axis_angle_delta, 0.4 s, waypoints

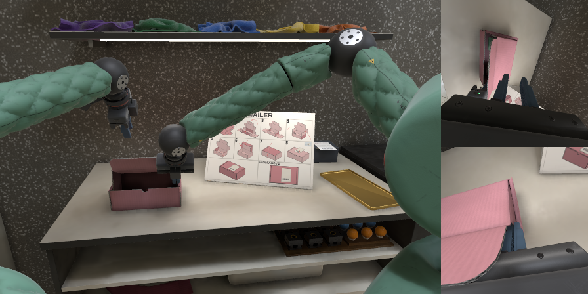R 827 82 98, 55 -15 -82, -30 -95 -3, 2. L 857 215 276, 55 -20 -81, 76 -27 59, 25. Base. Camera -30 325 505, 86 -41 -32, -43 -90 0

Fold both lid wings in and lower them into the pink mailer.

right position: 0.0 0.0 -0.1; rotation: 0.79 0.39 0.48 0.7; gripper: 2.3
left position: 0.0 0.0 0.0; rotation: 0.47 -0.04 -0.88 0.5
base: 0.0 0.0 0.0
